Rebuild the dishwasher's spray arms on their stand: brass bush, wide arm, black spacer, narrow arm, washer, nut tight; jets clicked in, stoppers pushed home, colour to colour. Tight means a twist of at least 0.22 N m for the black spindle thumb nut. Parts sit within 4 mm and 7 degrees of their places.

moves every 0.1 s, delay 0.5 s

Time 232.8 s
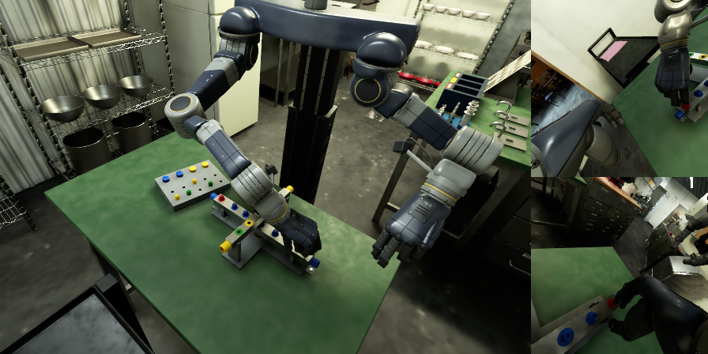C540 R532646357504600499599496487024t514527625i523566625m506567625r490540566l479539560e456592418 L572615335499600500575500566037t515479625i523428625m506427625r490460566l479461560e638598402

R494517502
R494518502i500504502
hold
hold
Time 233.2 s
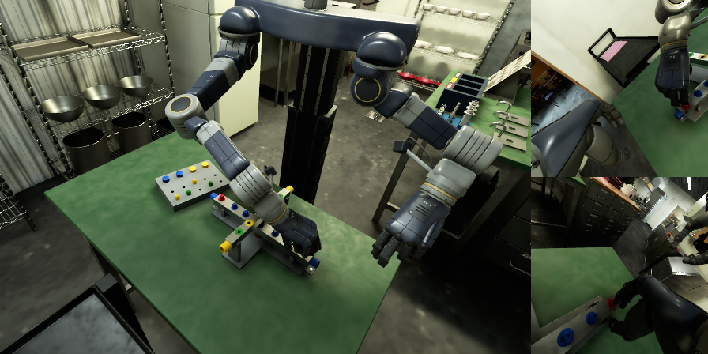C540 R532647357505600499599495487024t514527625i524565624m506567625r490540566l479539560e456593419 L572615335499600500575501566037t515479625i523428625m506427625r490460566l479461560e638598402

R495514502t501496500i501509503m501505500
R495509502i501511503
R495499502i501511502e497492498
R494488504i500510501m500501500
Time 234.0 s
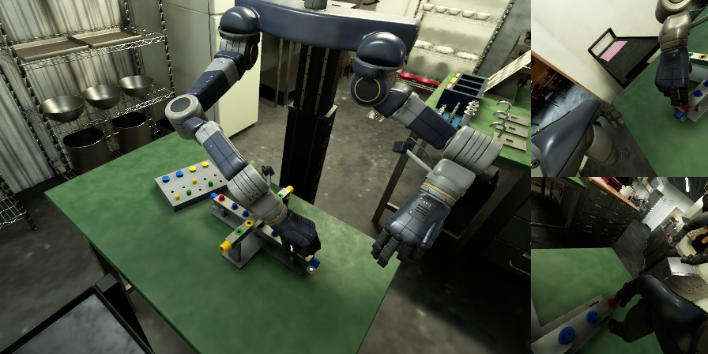C540 R531646357506600499599494487032t515524625i524570626m507571625r490540566l479539560e455592419 L571615335499600500575500566037t515479625i523428625m506427625r490460566l479461560e638598402

R458482525500510501500e461491531
R459483525500511501500e464492534
R458488525501511501500e468494536
R457493526501511500500e471499541
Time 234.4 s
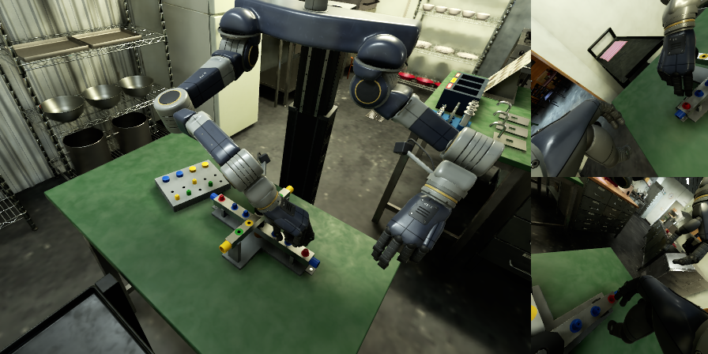C540 R524639361503600500598497481036t515523625i524577627m507571625r490540566l479539560e446589422 L572615334499600500575500566037t515479625i523428625m506427625r490460566l479461560e638598402

R456499527501511500500e474503545
R456505527501511500500e478505547
R457509526501511501500e483506546
R457511526501511501500e487506548
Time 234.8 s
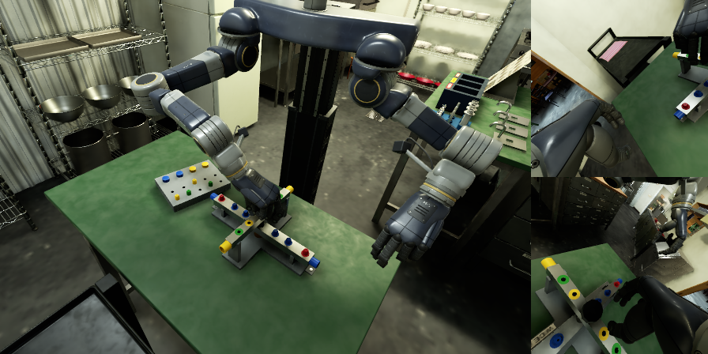C540 R504630373501600498593498463034t515523625i524572626m507571625r490540566l479539560e425584441 L571615335499600500575500566037t515479625i523428625m506427625r490460566l479461560e638598402

R457512526500510501500e491506549
R457513526500510501500e495506549
R457513525501511500500e499506547
R457512525501511500500e502505545
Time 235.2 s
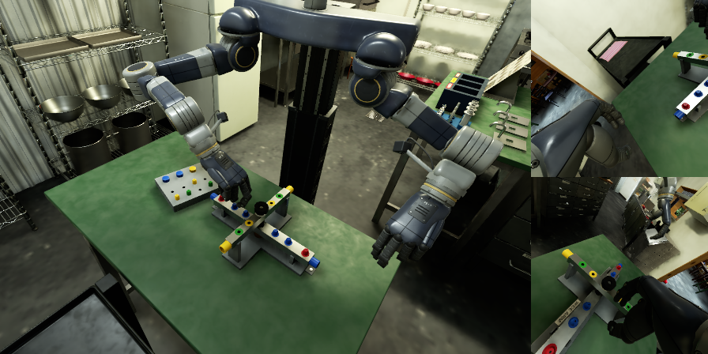C540 R484630385501600499585498448034t515522625i524572626m507571625r490540566l479539560e415586462 L571615335499600500575500566037t515479625i523428625m506427625r490460566l479461560e638598402

R460512524501510501500e505506540
R464512522501509501500e507506534
R470511518500508501500e507504528
R477510514500506500500e506503521
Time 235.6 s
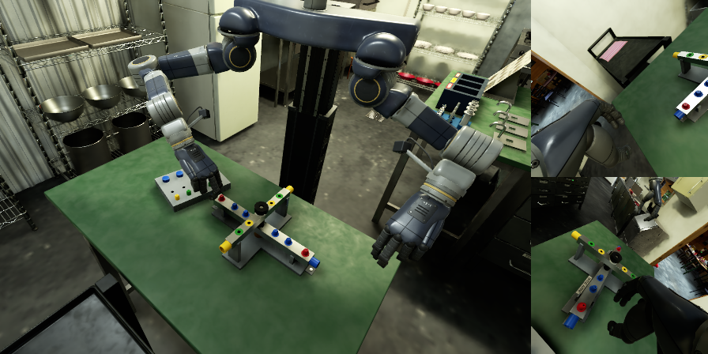C540 R465636396500600499575499434034t515522625i524572626m507571625r490540566l479539560e412589485 L571615335499600500575500566037t515479625i523428625m506427625r490460566l479461560e638598402

R486510509500503500500
R494510505
R498508502501501501500
R500505500
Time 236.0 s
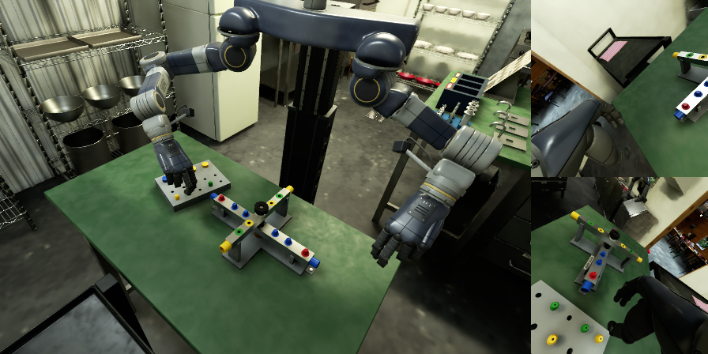C540 R448642406500600500564500423034t515522625i524572626m507571625r490540566l479539560e415592502 L571615335499600500575500566037t515479625i523428625m506427625r490460566l479461560e638598402

R501502500500500500500
hold
hold
R500508501t500505500i500494500m500495500
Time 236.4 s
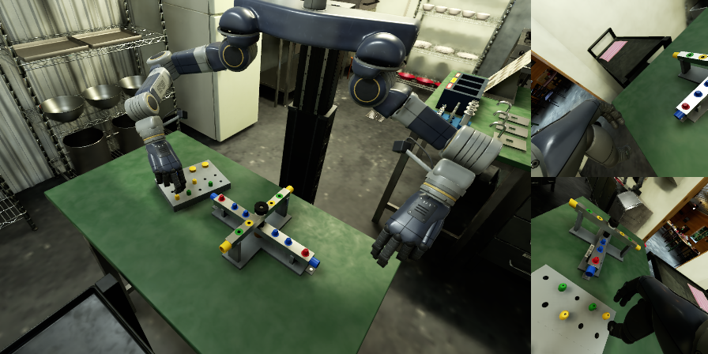C540 R442646410500600500561500421034t515522625i524572626m507571625r490540566l479539560e417593505 L571615335499600500575500566037t515479625i523428625m506427625r490460566l479461560e638598402

R500516501t500506500i500493500
R500518501i500493500m500495500
R501515501499500500500t500505500i500493500m500495500
R501511501t500505500i500493500m500495500
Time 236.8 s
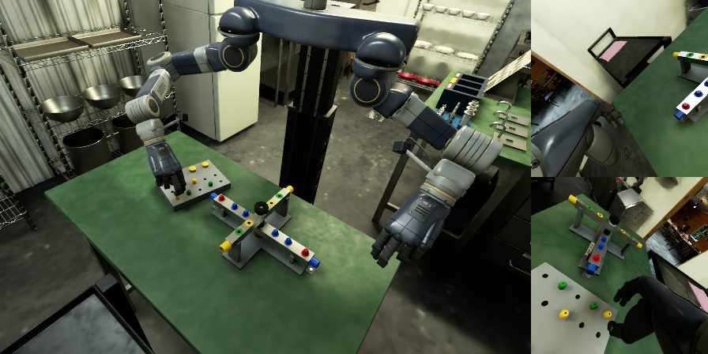C540 R442647409500600500561501420034t515522625i524572626m507571625r490540566l479539560e417594505 L571615335499600500575500566037t515479625i523428625m506427625r490460566l479461560e638598402

R500507501t500505500i500493500m500494500
R500503501t500505500i500493500m500494500
Rt500505500i500492500m500494500
Rt500506500i500496499m500494500
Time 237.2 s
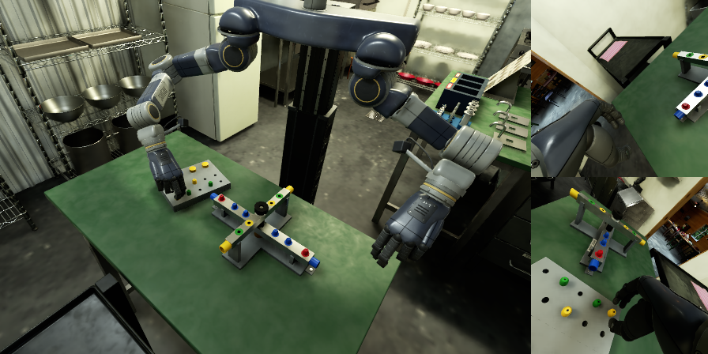C540 R442654409500600500561500420022t515528625i524564626m507566625r490540566l479539560e419598505 L571615335499600500575500566037t515479625i523428625m506427625r490460566l479461560e638598402

Rt500506498i499495498m500497498
Rt501514495i498493497m499494496r500500498l500500498
Rt502522491i497489496m499490494r500500497
Rt502523490i497489495m499489494l501500497
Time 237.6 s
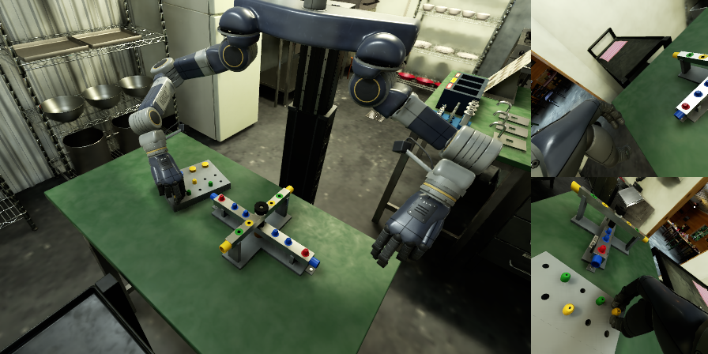C540 R442656409500600500561500420010t515533625i524557626m507560626r490540566l479539560e419599505 L571615335499600500575500566037t515479625i523428625m506427625r490460566l479461560e638598402

Ri496487495m499487494r500500497
Rr500500497l501501497
Rt502521492
Rr500500497l500500498
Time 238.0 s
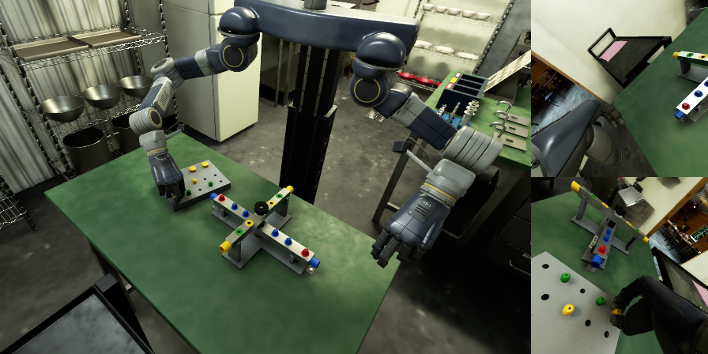C540 R442656409500600500561500420006t515535625i525554626m507558626r490540566l479539559e419599505 L571615335499600500575500566037t515479625i523428625m506427625r490460566l479461560e638598402

R500497501t502518493i497489495m500489495l500500498
R500494501t501515495i498491496m500491496r500500497l500500498
R500487500l500501498e495491498
R503481499500499499500r499501498e494489495
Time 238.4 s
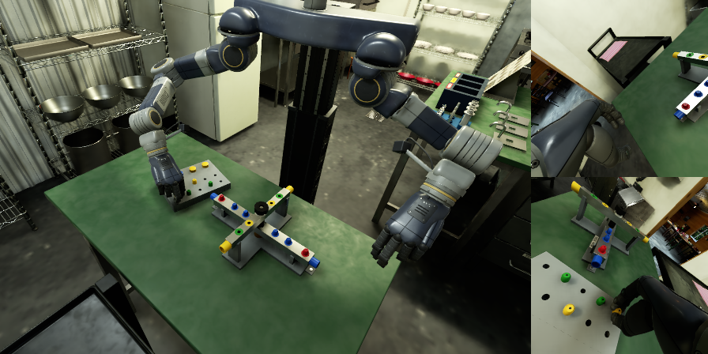C540 R442656409500600500561500420003t515537624i524553626m506558625r491540561l480539555e419599505 L571615335499600500575500566037t515479625i523428625m506427625r490460566l479461560e638598402

R512478493501498498500i498492497l500501499e492489487
R522477486502497497500
R530477480502496497500r500501499l500501499
R535478477503496496500
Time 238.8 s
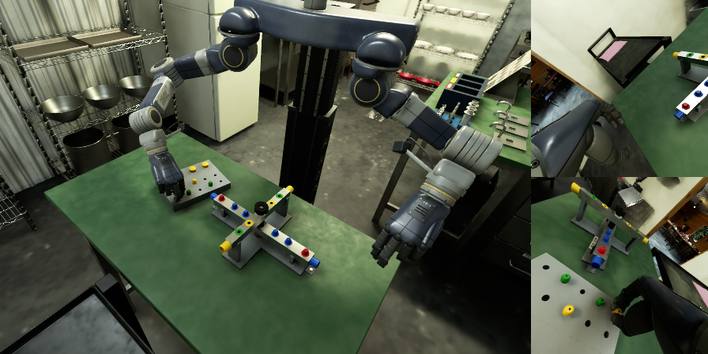C540 R442654409500600500561500420004t515536624i524553626m506558625r491540558l479540553e418597505 L571615335499600500575500566037t515479625i523428625m506427625r490460566l479461560e638598402

R538480475503495495500t501517494i497492497m500490496r500502499e493491456
R539481475503495495500e496491455
R540483474503495496500m500490495e501493451
R540485473503495496500t501518493i497491496m500489494e505495451
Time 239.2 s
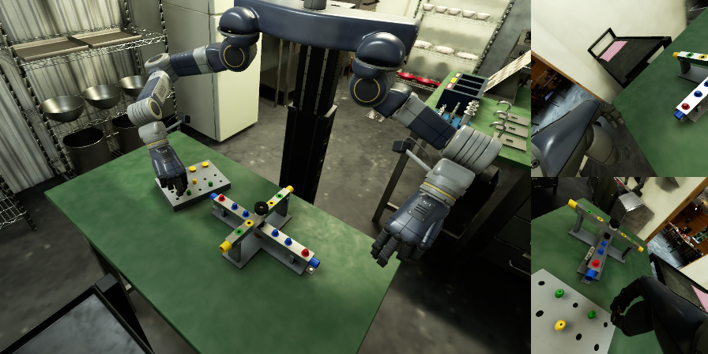C540 R449645405503600502563500423004t515537624i525552626m506558625r490541557l479541552e415593496 L571615335499600500575500566037t515479625i523428625m506427625r490460566l479461560e638598402

R541488473503495495500e510496450
R541491473503495495500e513497453
R539494474503495495500e517499455
R536496477503495496500e519501460
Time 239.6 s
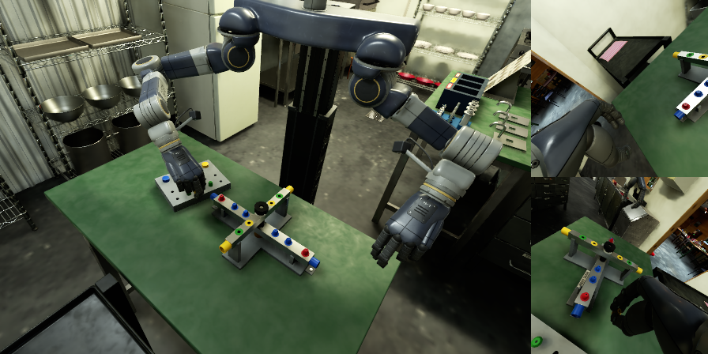C540 R466636393509599507569499428004t515537624i524553626m506558626r490543556l478542551e413589475 L571615335499600500575500566037t515479625i523428625m506427625r490460566l479461560e638598402

R531499481502496497500e519502467
R524502485501497497500t502519493e516502475
R515505491501498498500t502520492i498490496m499488494
R507507496
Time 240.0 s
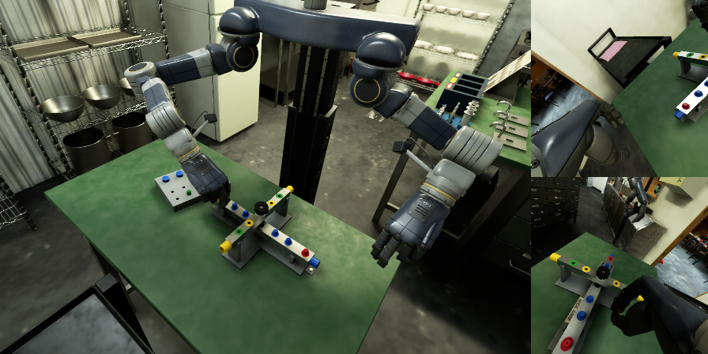C540 R485631380515598514575498433004t515537624i524553626m507558625r490543556l478542551e418587453 L571615335499600500575500566037t515479625i523428625m506427625r490460566l479461560e638598402

R502506500
R499504501
R499502502
Rt502520492m499487493
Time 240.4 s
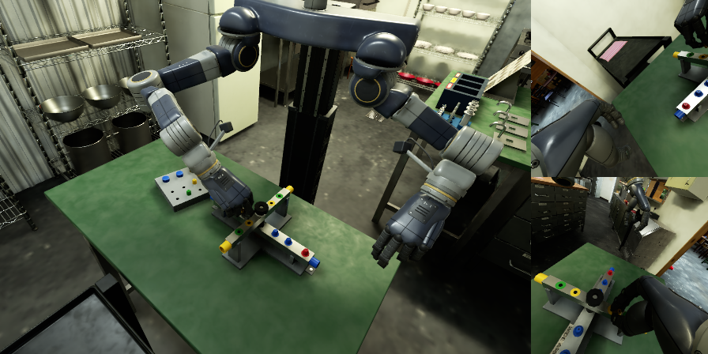C540 R498631372519596519578497438004t515537624i524553626m507558625r490543556l478542551e425588442 L572615335499600500575500566037t515479625i523428625m506427625r490460566l479461560e638598402

Rt502521492
Rm500486493
Ri497491496
hold
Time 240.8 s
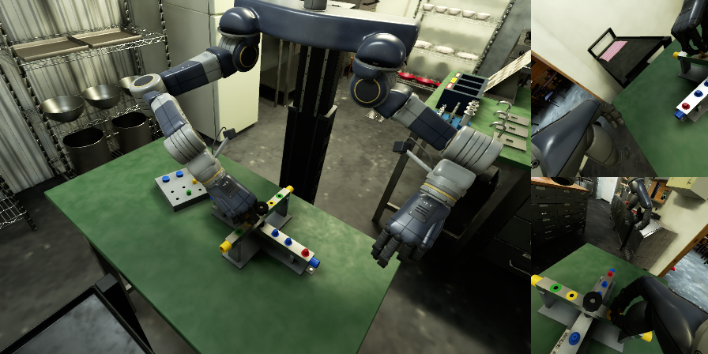C540 R499634371519596519579497438003t515537624i525552625m506558626r490543556l478542551e426589441 L571615335499600500575500566037t515479625i523428625m506427625r490460566l479461560e638598402

Rm498487493
R500501502
R501502502m498485493
R501503502
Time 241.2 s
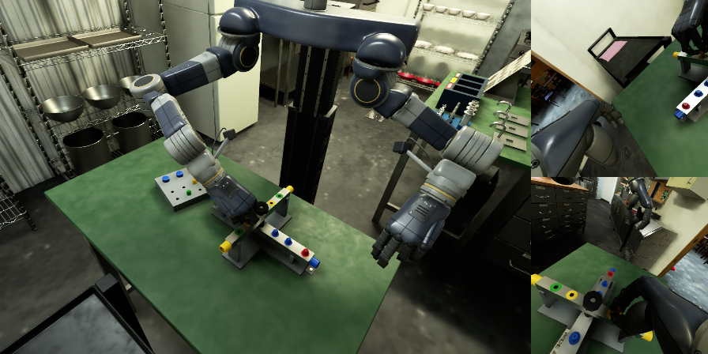C540 R499634371519596519578497438002t516538624i525551625m507558626r490543556l478542551e426589441 L572615335499600500575500566037t515479625i523428625m506427625r490460566l479461560e638598402

R500504501
R499503500499500500500
R499501500497500501500
R500500502493500505500
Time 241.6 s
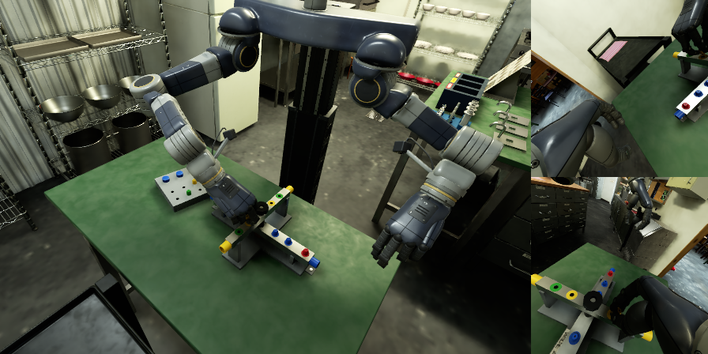C540 R499634371519596519579497438002t516538624i525551625m506558625r490543556l478542551e426590441 L572615335499600500575500566037t515479625i523428625m506427625r490460566l479461560e638598402

R502500505489500509500
R503501507486500510500
R503502507487500510500e493488505
R502500505492500506500e496491502
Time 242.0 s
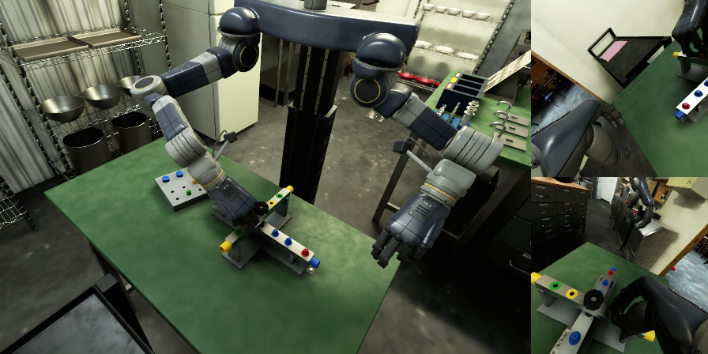C540 R499636371519597518579496438002t516538624i525551625m506558626r490543556l478542551e426590442 L572615335499600500575500566037t515479625i523428625m506427625r490460566l479461560e638598402

Re499497500
hold
hold
R500501501t500517494i497493498m500488494
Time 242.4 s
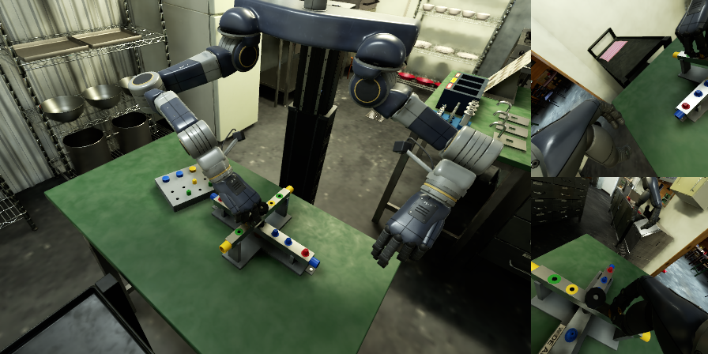C540 R500637372506600501579496439002t516538624i525551625m506558626r490543556l478542551e423586444 L572615335499600500575500566037t515479625i523428625m506427625r490460566l479461560e638598402

R500502501t500507498i499497499m500495498
Rt500499500i500500499m500501500
Rt500498500i500502499m500502500
Rt500497500i500503500m500503500
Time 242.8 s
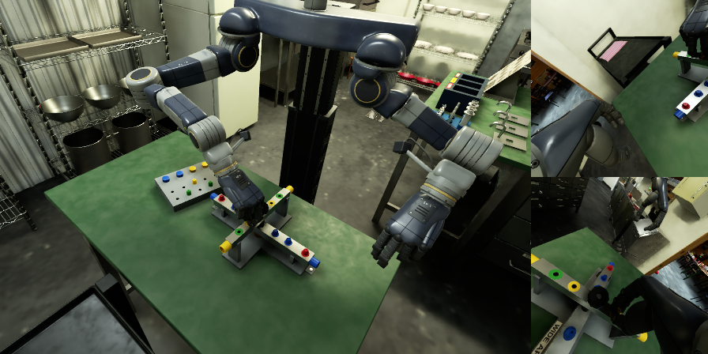C540 R500637373502600497579496439002t516538624i525551625m506558626r490543556l478542551e423586444 L572615335499600500575500566037t515479625i523428625m506427625r490460566l479461560e638598402

R499498502t500497500i500504500m500504500
R499493502t500491500i501514500m500509499r500499502l501498502
R499488501t500493500i499513500m500506499r500498506l500498505
R495489502i499509501m501502500r500499504l500499504
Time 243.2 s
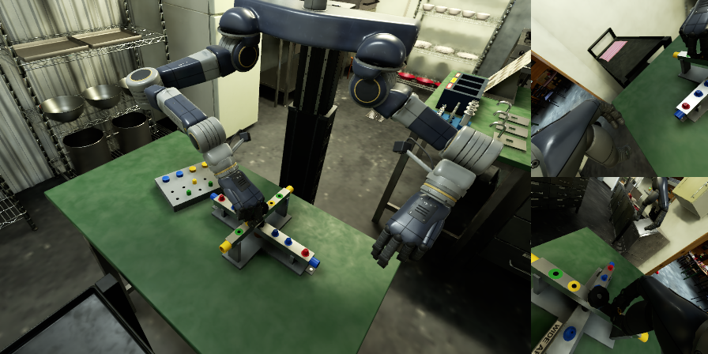C540 R500637372503600497579496439005t516536624i525552625m506559626r490543556l478542551e423586444 L572615335499600500575500566037t515479625i523428625m506427625r490460566l479461560e638598402

R491492504i499502500r500499502l500499503
R488496504r500500502l500500502
R488499503
R492501503r500500502l501500502
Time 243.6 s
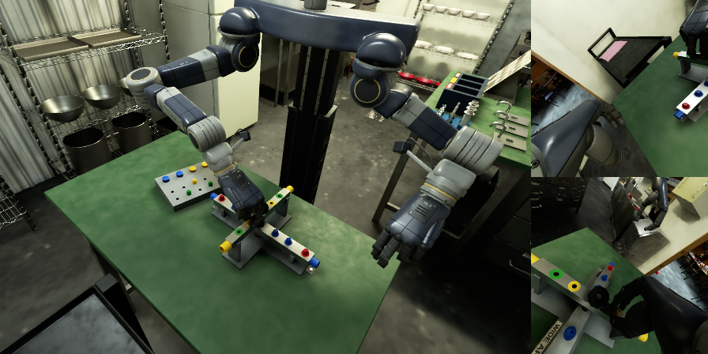C540 R500636373503600497579496439020t516530624i525562625m506566625r490542557l479540552e423585444 L572615335499600500575500566037t515479625i523428625m506427625r490460566l479461560e638598402

R497503502r500500502l501500502
R500504501r500500502
R500505501r500500502l500500502e500500500
R499505502
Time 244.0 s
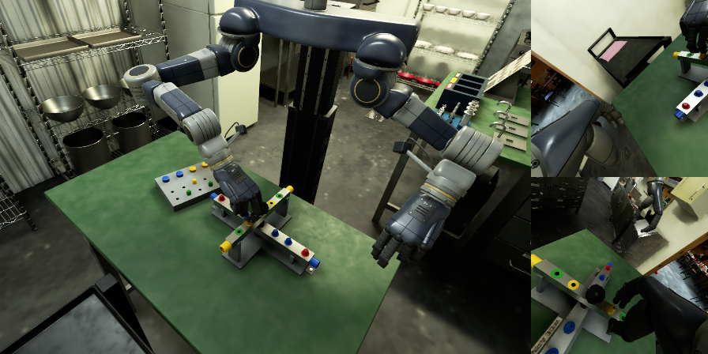C540 R496633373503600497579496439025t515527624i524567625m507567626r490541562l478539556e421585447 L572615335499600500575500566037t515479625i523428625m506427625r490460566l479461560e638598402

R498506502r500499501
R498508503i500501501r500499501
R497510503
R496512503i500502502
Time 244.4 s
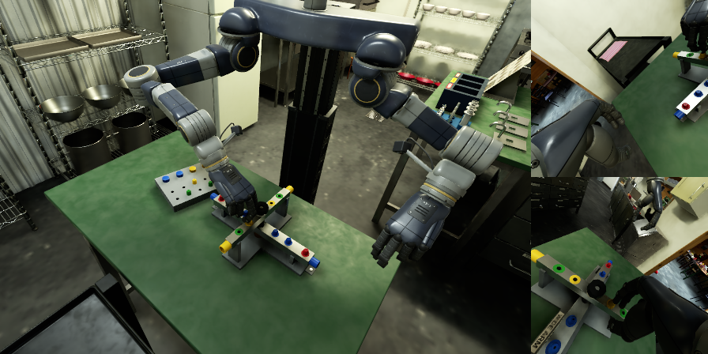C540 R495634374503600497579496439025t515527624i524566625m507567626r490541564l479539558e421585448 L572615335499600500575500566037t515479625i523428625m506427625r490460566l479461560e638598402

R496514503
R496516503
R495518504i500503502
Ri500504502
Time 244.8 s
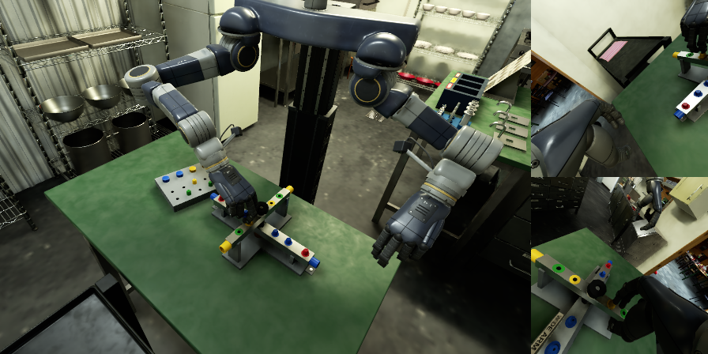C540 R495635374504600496579494439024t515527624i524565624m507567626r490540566l478539560e420586449 L572615335499600500575501566037t515479625i523428625m506427625r490460566l479461560e638598402

Ri500504502
Ri500504502
hold
Rt500496500i501509502m500504500
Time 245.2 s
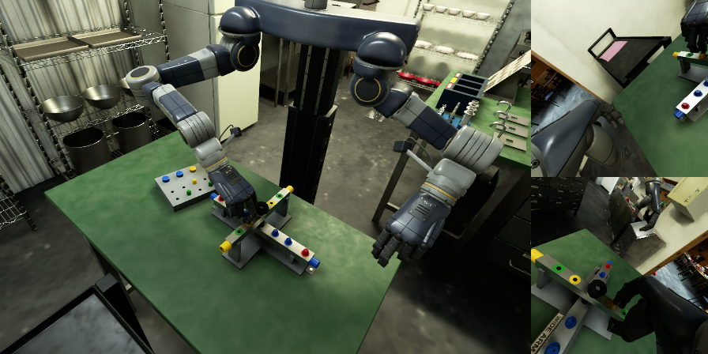C540 R495635374506600495579492439024t515527624i523565625m507567626r490540566l478539560e420587450 L572615335499600500575501566037t515479625i523428625m506427625r490460566l479461560e638598402

R495515503i501511502m500505500
R495510503i501511502
R496500503i501511502
R496490505502499503500e497488499
R489484515501496502500e492488510
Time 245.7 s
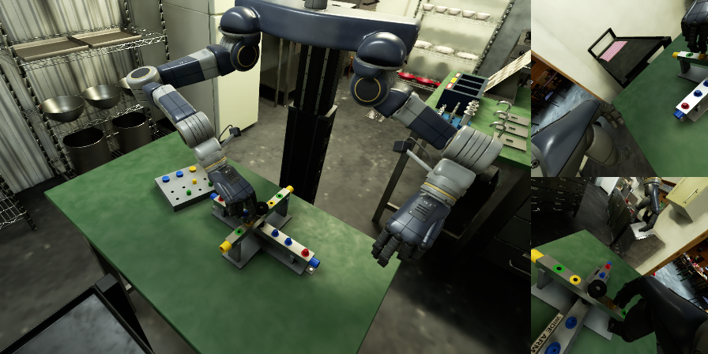C540 R495635374506600495579492439024t515527624i523565625m507567626r490540566l478539560e420588450 L572615335499600500575501566037t515479625i523428625m506427625r490460566l479461560e638598402

R479485529500492502500i500496499e487493525
R473492538500490501500i499494499e486500535
R469498541501490501500i499494499e488505539
R468502541501489501500e491508541
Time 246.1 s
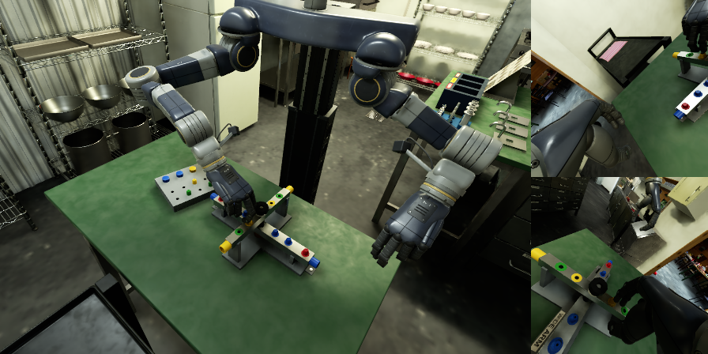C540 R493634375504600496579494439034t515523624i524573626m507571626r490540566l478539560e420587450 L571615335499600500575500566037t515479625i523428625m506427625r490460566l479461560e638598402

R469505540501488500500e494508541
R470508539501489500500e497507540
R470511540501489501500e499506540
R470514540501489501500e502507538
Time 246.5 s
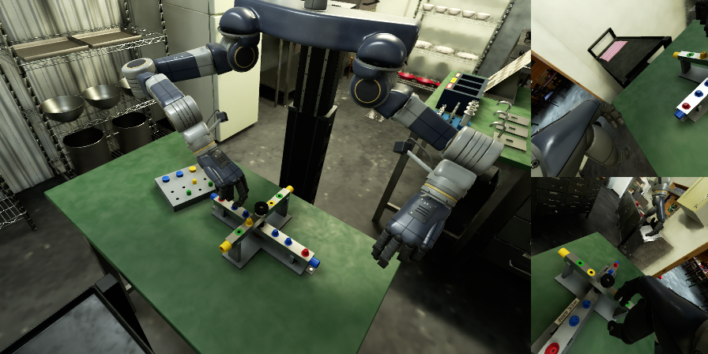C540 R484629387502600497586497449035t515523624i524573626m507571626r490540566l478539560e414585465 L572615335499600500575501566037t515479625i523428625m506427625r490460566l479461560e638598402

R470515538501489501500e504507534
R472517535501490501500e505505531
R475517532501491501500e506504527
R481516526501493500500e505503521
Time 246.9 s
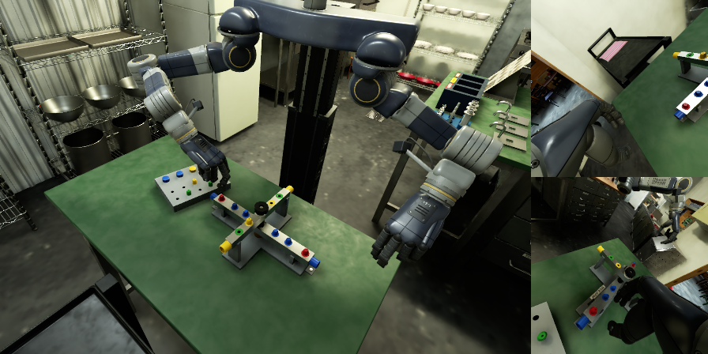C540 R470632405502600498593498465034t515523624i523571626m507571626r490540566l479539560e412588484 L571615335499600500575500566037t515479625i523428625m506427625r490460566l479461560e638598402

R486514520501495500500
R491512512500497501500
R496511506
R499508502
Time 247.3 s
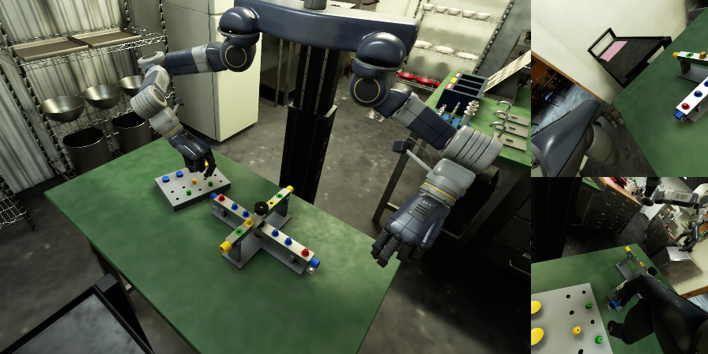C540 R457639421501600499598499480034t515523624i523571626m507571626r490540566l479539560e415591499 L571615335499600500575500566037t515479625i523428625m506427625r490460566l479461560e638598402

R500505501
hold
hold
hold
